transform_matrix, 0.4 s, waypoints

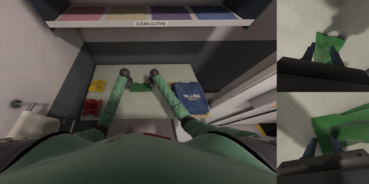R 730 -139 817, 3 4 -100, -1 100 4, 43. L 683 84 883, 8 -14 -99, 100 1 8, 45. Base. Head 0 58. Camera 131 -1 1663, 52 0 -85, 0 -100 0
right matrix: -0.999 -0.010 0.031 0.730 -0.009 0.999 0.043 -0.139 -0.031 0.043 -0.999 0.817; gripper: 0.043
left matrix: -0.003 0.997 0.077 0.683 0.990 0.014 -0.138 0.084 -0.139 0.075 -0.987 0.883; gripper: 0.045
base: 0.000 0.000 0.000
head: -0.002 1.013

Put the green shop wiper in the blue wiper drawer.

right matrix: -0.999 -0.010 0.032 0.730 -0.009 0.999 0.043 -0.139 -0.032 0.043 -0.999 0.811
left matrix: -0.005 0.998 0.069 0.683 0.990 0.014 -0.139 0.084 -0.139 0.067 -0.988 0.883
head: -0.003 1.010
